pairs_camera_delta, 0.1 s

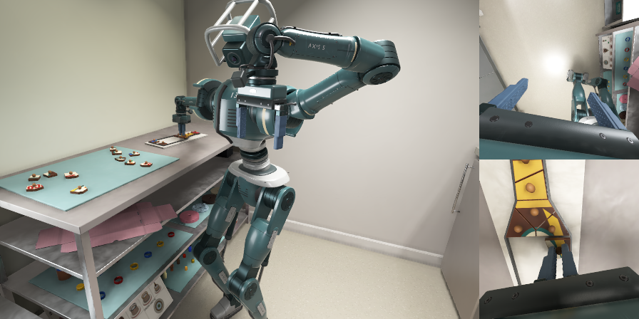R -373 -169 1773, -3 95 32, 93 15 -35, 11. L 44 -50 632, -3 95 32, -65 -26 71, 110. Base. Camera 1335, 3 -95 -32

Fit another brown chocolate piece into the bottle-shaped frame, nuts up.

R: position x=-1 y=+1 z=+0 grip=-2 | L: position x=+0 y=+0 z=+0 | base forward=+0 left=+0 turn_left=+0.0
